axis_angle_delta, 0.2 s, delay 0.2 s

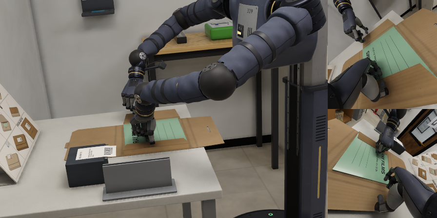R 437 -283 31, 3 5 -100, 52 85 6, 28, tips 16 17 107, 16 77 108, 6 43 74, -10 40 66, -21 39 59. L 463 -57 2, 2 11 -99, 7 99 11, 7, tips 17 -31 104, 18 -62 104, 6 -43 69, -9 -40 62, -21 -39 56. Camera 812 1284 616, -27 -90 -34, -94 32 -9

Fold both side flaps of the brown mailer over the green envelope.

right position: -0.7 -4.8 -2.7; rotation: 0.45 -0.28 -0.85 8.8; gripper: 2.8; thumb: 0.0 0.0 0.0; index: 0.0 0.0 0.0; middle: 0.0 0.0 0.0; ring: 0.0 0.0 -0.1; little: 0.0 0.0 0.0
left position: 0.0 0.4 -0.7; rotation: 0.87 0.48 -0.12 0.5; gripper: 1.9; thumb: 0.0 0.7 0.5; index: -0.2 -1.0 0.6; middle: 0.0 0.0 0.5; ring: 0.0 0.0 0.4; little: 0.0 0.0 0.4
